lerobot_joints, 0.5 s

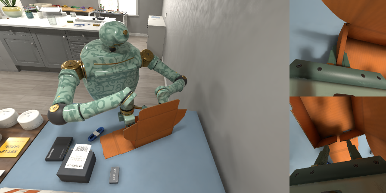R joints 95 23 -76 105 129 -127 43, 483 -65 95, 1 0 -100, 99 -14 1, 52. L joints 68 44 -64 124 77 -111 100, 528 175 24, 48 -2 -87, -6 -100 -1, 9. Torso joints 208. Base. Camera 922 -243 690, -66 41 -63, 49 87 5
{"right_j1.pos": 95.3, "right_j2.pos": 23.2, "right_j3.pos": -76.2, "right_j4.pos": 104.5, "right_j5.pos": 129.2, "right_j6.pos": -127.1, "right_j7.pos": 42.8, "right_grip.pos": 47, "left_j1.pos": 67.9, "left_j2.pos": 43.9, "left_j3.pos": -63.9, "left_j4.pos": 123.6, "left_j5.pos": 77.5, "left_j6.pos": -111.3, "left_j7.pos": 100.3, "left_grip.pos": 8, "t1.pos": 208.4, "forward.pos": 0.0, "left.pos": 0.0, "turn_left.pos": 0.0}

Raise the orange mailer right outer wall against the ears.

{"right_j1.pos": 100.9, "right_j2.pos": 34.4, "right_j3.pos": -80.0, "right_j4.pos": 112.4, "right_j5.pos": 127.8, "right_j6.pos": -120.7, "right_j7.pos": 69.8, "right_grip.pos": 28, "left_j1.pos": 66.7, "left_j2.pos": 43.6, "left_j3.pos": -64.1, "left_j4.pos": 122.7, "left_j5.pos": 74.7, "left_j6.pos": -109.4, "left_j7.pos": 98.9, "left_grip.pos": 6, "t1.pos": 207.6, "forward.pos": 0.1, "left.pos": 0.0, "turn_left.pos": 0.0}
